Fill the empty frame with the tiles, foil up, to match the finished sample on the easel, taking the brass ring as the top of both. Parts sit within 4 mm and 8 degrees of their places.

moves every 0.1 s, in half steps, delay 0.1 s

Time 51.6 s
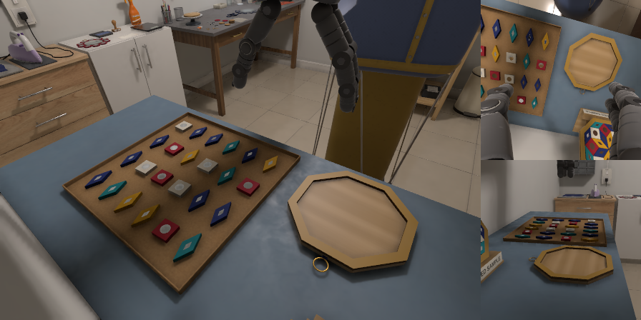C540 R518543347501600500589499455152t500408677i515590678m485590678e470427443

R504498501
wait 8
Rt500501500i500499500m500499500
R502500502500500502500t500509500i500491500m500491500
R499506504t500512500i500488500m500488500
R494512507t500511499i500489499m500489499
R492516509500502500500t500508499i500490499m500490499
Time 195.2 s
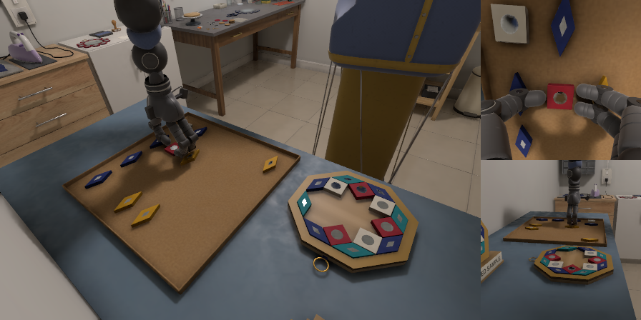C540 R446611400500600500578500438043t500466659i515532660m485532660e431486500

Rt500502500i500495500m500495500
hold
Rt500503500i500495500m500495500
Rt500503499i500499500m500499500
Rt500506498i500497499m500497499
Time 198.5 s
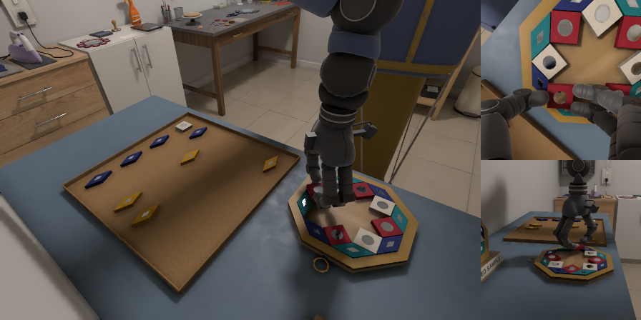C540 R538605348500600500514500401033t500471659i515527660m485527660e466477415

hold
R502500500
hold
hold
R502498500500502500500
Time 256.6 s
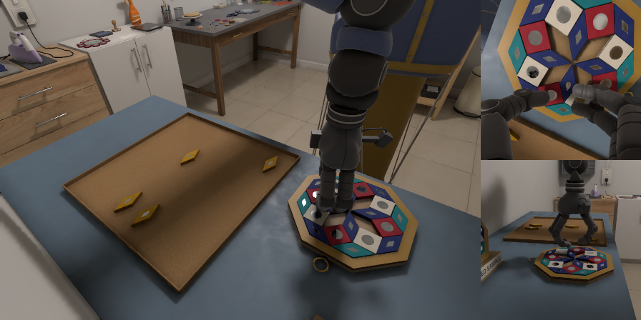C540 R539602345500600500488500401032t500472659i515526660m485527661e467477413

R473492541500464500500
R471494541500464500500
R472496543502464500500
R474498544502464500500e474492537
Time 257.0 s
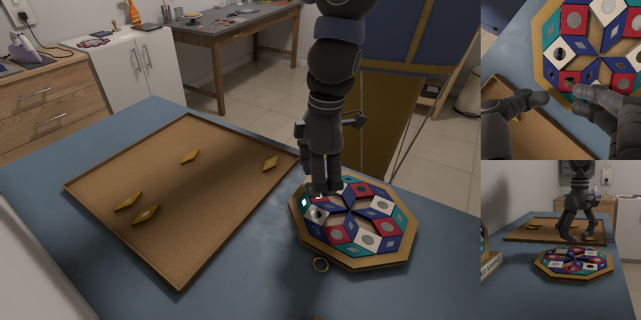C540 R533601353500600500514500401032t500472659i515526660m485527661e462473421

R474502544502464500500e476494536
R472502543500464500500e475496540
R470502543500464500500e472502543
R472502543500464500500e468516546
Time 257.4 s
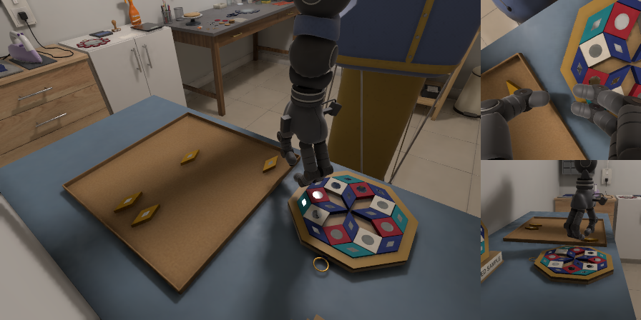C540 R527602362500600500540500408032t500472659i515526660m485527661e457471429

R472506543502464500500e468522544
R472508543502466500500e475514540
R473508541500466500500
R475510542500466500500
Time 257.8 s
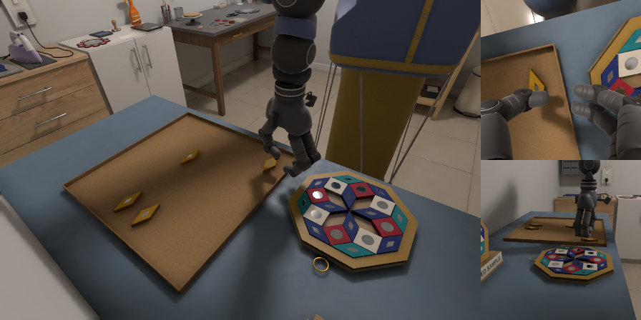C540 R520603371500600500562500422032t500472659i515526660m485527661e451473439

R475514540500468502500
R479516532502472502500
R487518524502480500500
R490518516500488500500
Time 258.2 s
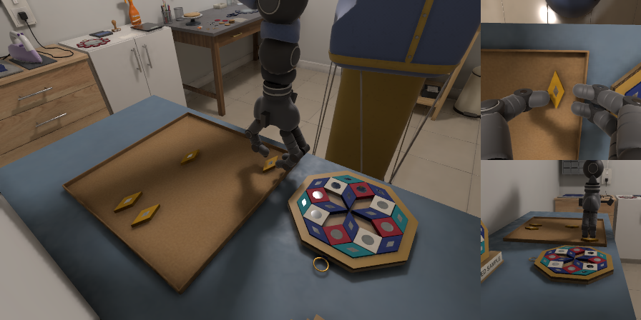C540 R516606378500600500577500436032t500472659i515526660m485527661e446475446

R496516509500492500500
R501512504
R502508500
R502504500
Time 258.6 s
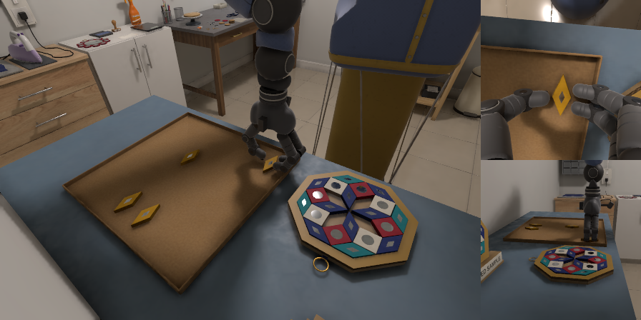C540 R514611380500600500581500441032t500472659i515526660m485527661e445477448

hold
hold
R504498501
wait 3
Rt500506500i500495500m500494499
hold
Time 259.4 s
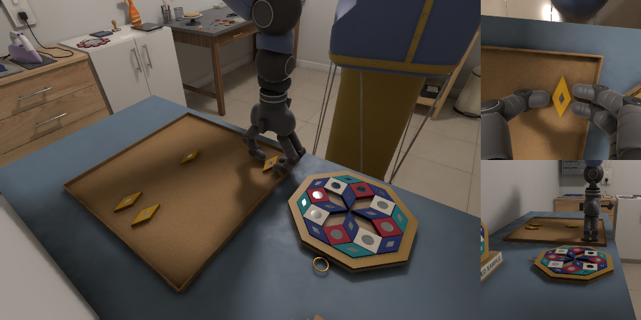C540 R514611380500600500581500441032t500472659i515526660m485527661e445478448

Ri500495500m500494500
Rt500502500i500495500m500496500
Rt500497500i500500501m500499500
Rt500502498i500498499m500496498
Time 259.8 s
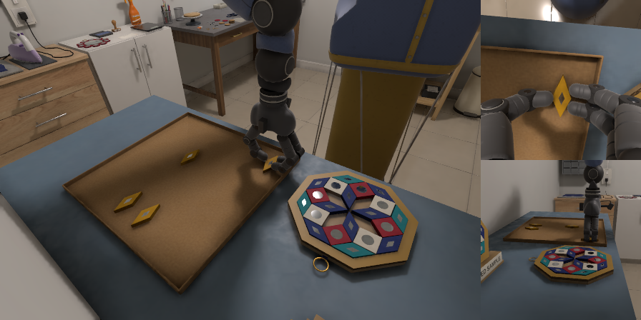C540 R514611380500600500581500441021t500477659i515521660m485521661e445478448

Rt500509495i500493496m500491496
Rt500511495i500491496m500490496
Ri500493497m500491496
Rt500509496i500494498m500492497
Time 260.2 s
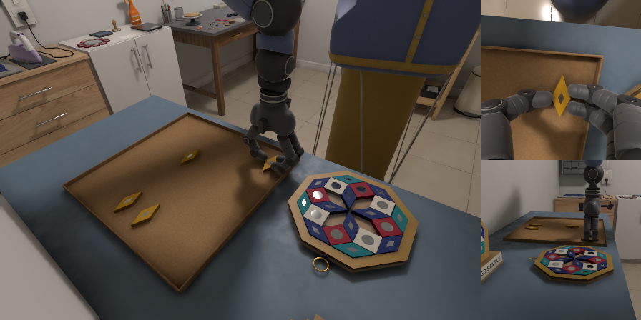C540 R514611380500600500581500441020t500477658i515519659m485520660e445478448

R502496500t500506497i500496499m500494498
R502490500i500497499e502490502
R507482495500496500500t500505498e505488497
R512474490500492502500m500495498
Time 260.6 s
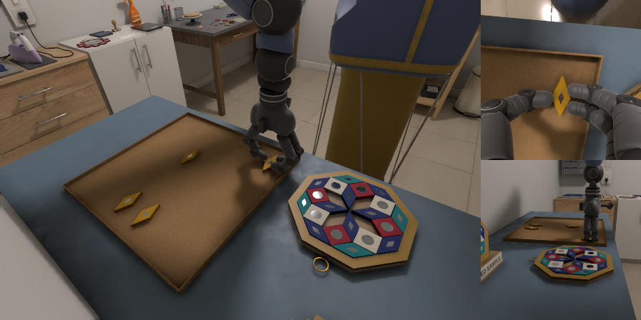C540 R514611380500600500581500441020t500477659i515519660m485520661e445477448

R518472481500488502500t500504498i500498499
R527474471500482500500
R535476460500474500500m500496498
R541480453500468500500e531484449
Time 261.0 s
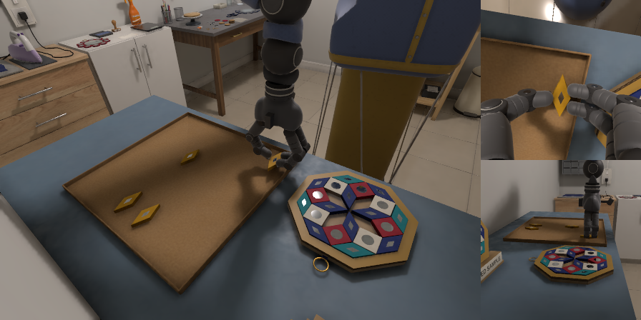C540 R517606376500600500586500448020t500477659i515519660m485520661e448473444

R545482450500466500500t500503498e534484446
R546484448500466500500t500504498e536490444
R546488448500466500500m500495498e536492446
R546490448500464500500t500505498e538492447
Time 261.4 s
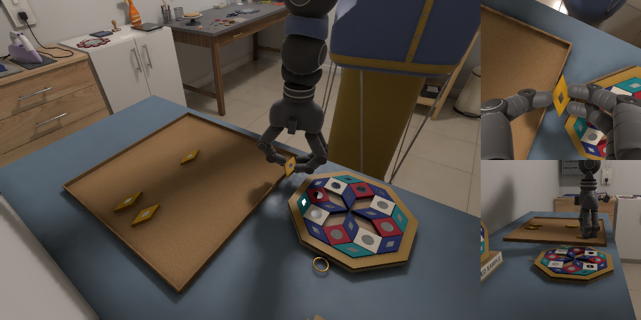C540 R526602366500600500595500470020t500477659i515519660m485520661e455470432

R546492448498464500500e537494451
R546492448498466500500t500504498e539494451
R546494448500466500500
R546494448500466500500
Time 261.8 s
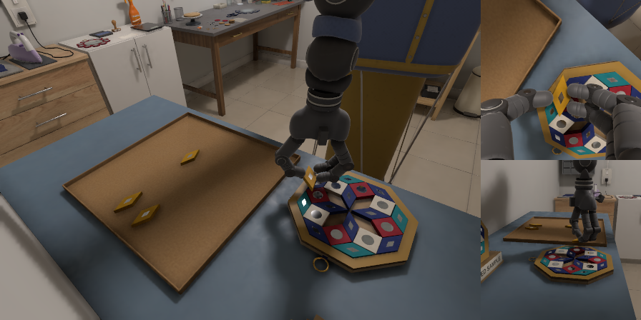C540 R535601355500600500600500496020t500477659i515519660m485520661e464467421

R546498448498466500500
R546498448498466500500
R545500450500466500500e549498451
R546502448500466500500e551496452
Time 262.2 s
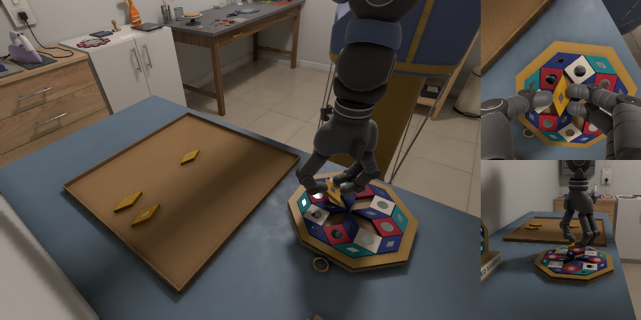C540 R543601345500600500598500518020t500477659i515519660m485520661e473467410

R543504452498468500500
R537506459498472500500
R529510467498478500500
R523514476498484502500m500496498
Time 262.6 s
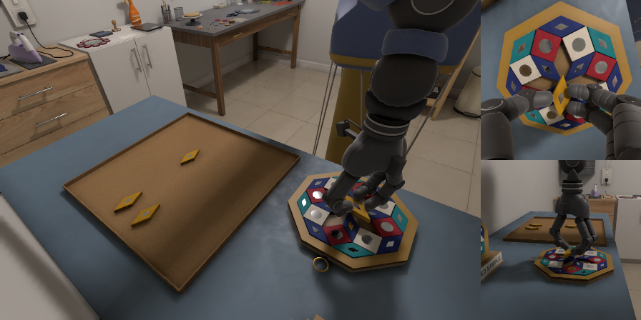C540 R552602334500600500591500541020t500477659i515519660m485520661e483466401

R515514487500490502500t500503498i500499499
R509510494500494500500
R505504497
R502502500
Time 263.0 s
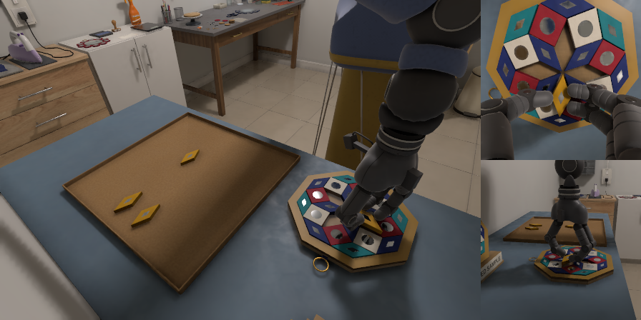C540 R556605330500600500586500551020t500477659i515519659m485520661e488468397

hold
hold
Rt500504498
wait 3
R504498501500498502500
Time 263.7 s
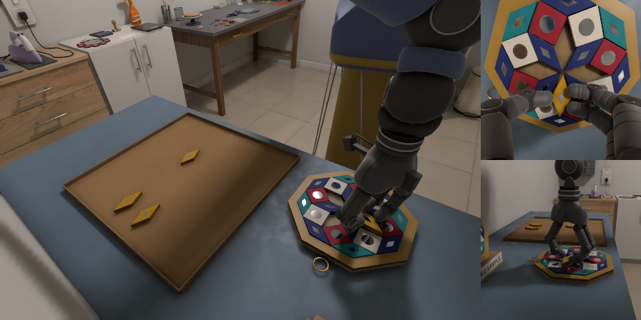C540 R556606330500600500586500551020t500477659i515519659m485520661e487469397

R504500501
hold
R502500500
R502502500
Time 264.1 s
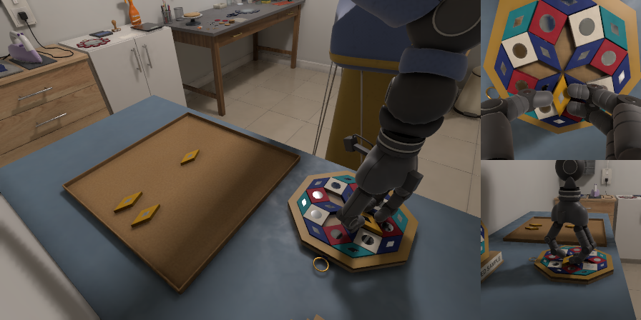C540 R556606330500600500586500552020t500477659i515519659m485520661e488469397

hold
R503504503
R504504501
R502506500
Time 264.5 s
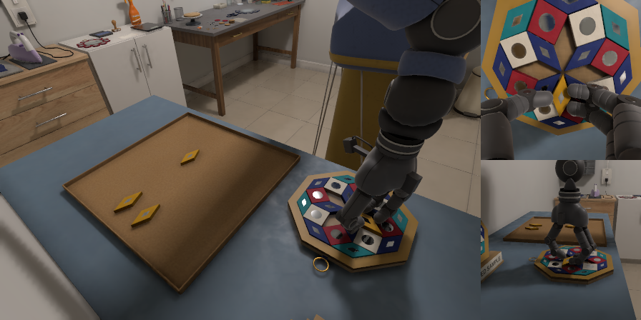C540 R556607330500600500586500552020t500477659i515519659m485520661e488469396

hold
R502500498
hold
R504498501
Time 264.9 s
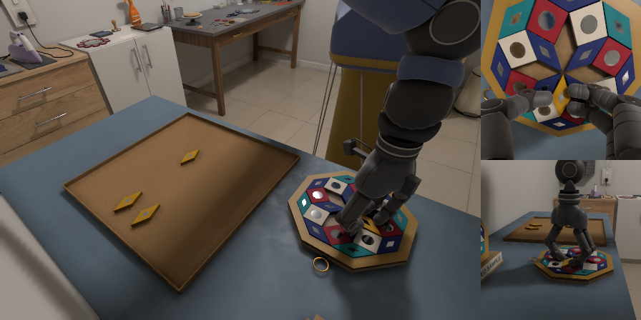C540 R556608329500600500586500552020t500477659i515519659m485520661e488470396

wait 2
Rt500503499i500499500
Rt500501500m500499500
Rt500499500i500501500m500501500
Rt500498500i500503500m500503500
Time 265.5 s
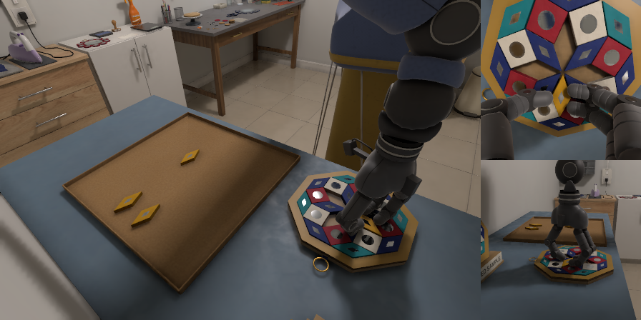C540 R557608329500600500586500552020t500477659i515519660m485520661e488470396

Rt500496500i500504500m500504500
Rt500495500i500505500m500505500
Ri500505500m500505500
Rt500499500
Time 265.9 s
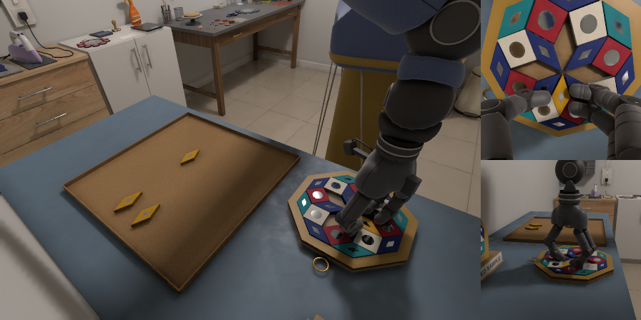C540 R556608329500600500586500552026t500474659i515522660m485523660e488470396

hold
hold
R502496500m500501500
R502492500i500501500
R502488500
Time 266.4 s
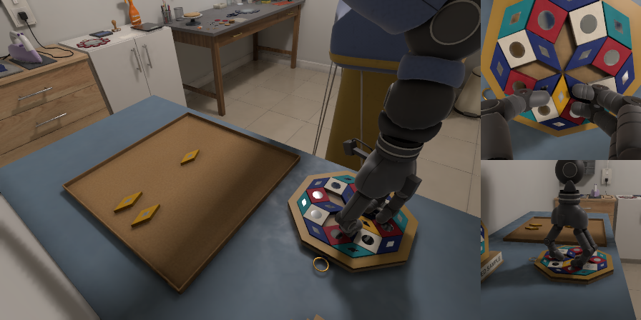C540 R556608329500600500586500552032t500472659i515526660m485527660e488470396

R497480505500502500500m500499500
R485474513500506500500
R464474525500514500500e467484532
R445478535500520500500e454488543
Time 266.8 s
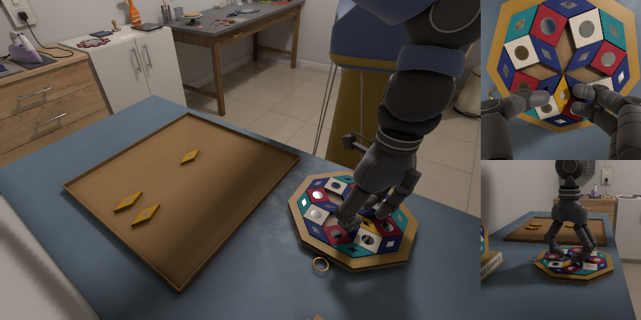C540 R555605330500600500587500550032t500472659i515527660m485527660e486468398

R426482548500526500500e436494560
R414486557500530500500e428500571
R409490561500530500500e427502576
R410494559502530500500e430506577
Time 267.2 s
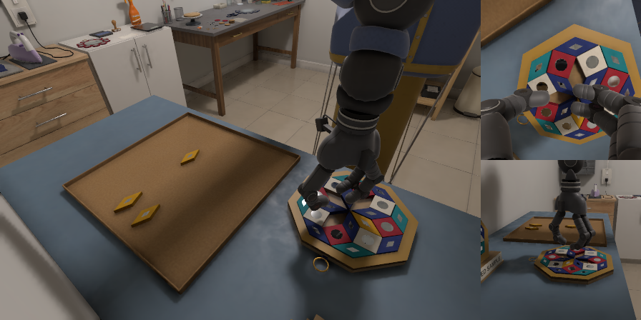C540 R540601340500600499594500534032t500472659i515527660m485526660e474465410

R410496559502532500500e434510578
R409498561502532500500e436510582
R408498560500532500500e439510587
R409500561500532500500e443512588
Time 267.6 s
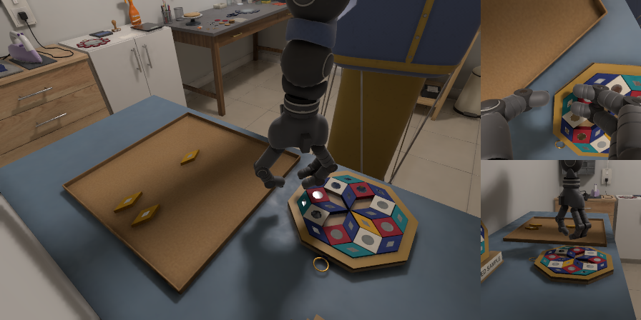C540 R520601352500600500599500512032t500472659i515527660m485526660e459466428

R408500560502532500500e447514587
R409502561502532500500e451516588
R410504559502532502500e455516587
R408504560500532502500e458520591
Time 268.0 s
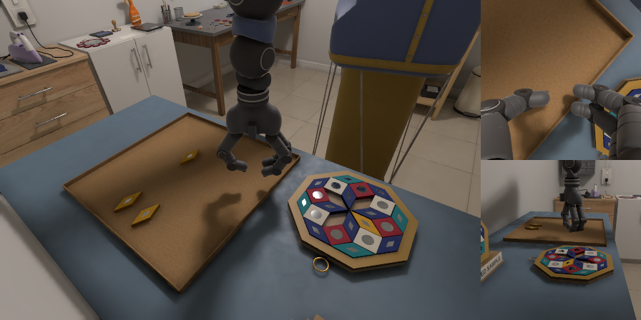C540 R501602364501600500599499488032t500472659i515527660m485526660e448468447

R410504559500532502500e462518590
R409508561502532500500e467520587
R409510561502532500500e472520584
R412512559500530502500
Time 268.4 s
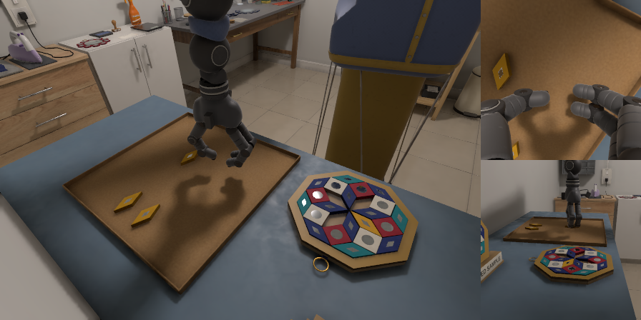C540 R483603375500600499595499468032t500472659i515527660m485526660e439472466

R422512551500526502500
R434514543502524502500
R453516531502518502500
R471516520500510502500
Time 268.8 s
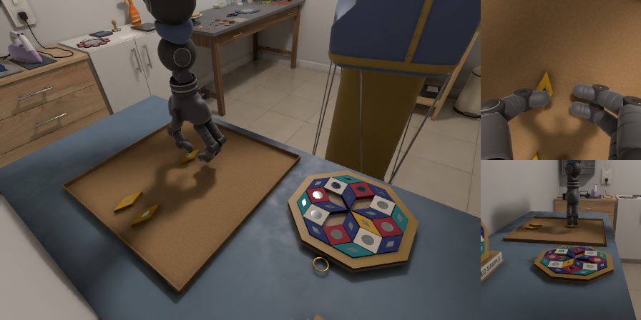C540 R463607388501600500585499447032t500472659i515527660m485526660e435477482

R485514511500506502500e492530517
R494510507e494530509
R500506502e495524505
R502504500e498512500
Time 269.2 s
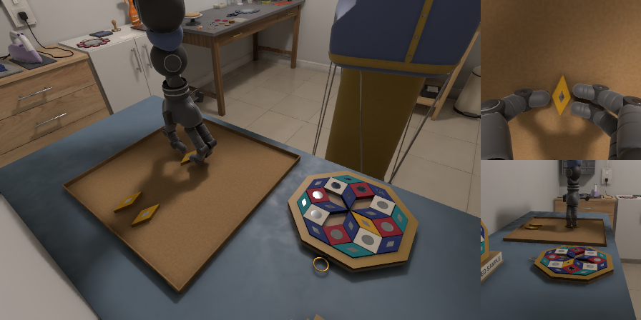C540 R459610391500600500582500443032t500472659i515527660m485526660e433481487

R502502500500500500500
hold
hold
hold
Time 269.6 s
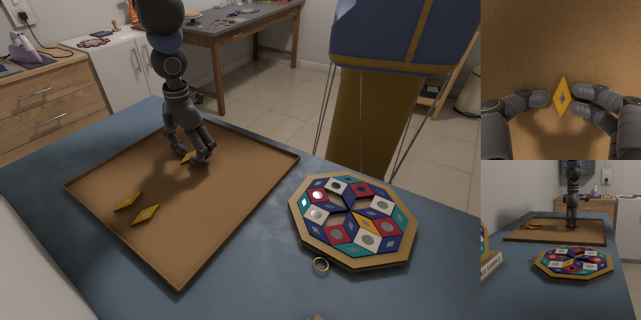C540 R458611391500600500582500443032t500472659i515527660m485526660e433483487

Rt500505500i500495501m500495500
hold
Rt500504500i500495500m500495500
Rt500503500i500495500m500495500
Rt500503500m500497500
